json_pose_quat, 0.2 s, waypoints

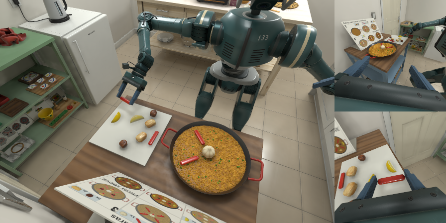R 483 -445 77, 79 -18 -59, -22 -98 0, 74. L 296 321 234, 47 -82 -31, -88 -42 -22, 110. Base. Camera 939 -23 664, -60 -27 -76, -40 92 -1
{"right": {"position": [0.483, -0.445, 0.077], "rotation": [0.049, 0.886, -0.100, 0.450], "gripper": 0.074}, "left": {"position": [0.296, 0.321, 0.234], "rotation": [0.234, 0.649, -0.484, 0.538], "gripper": 0.110}, "base": [0.000, 0.000, 0.000]}

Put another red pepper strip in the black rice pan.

{"right": {"position": [0.482, -0.440, 0.083], "rotation": [0.048, 0.886, -0.098, 0.450], "gripper": 0.070}}
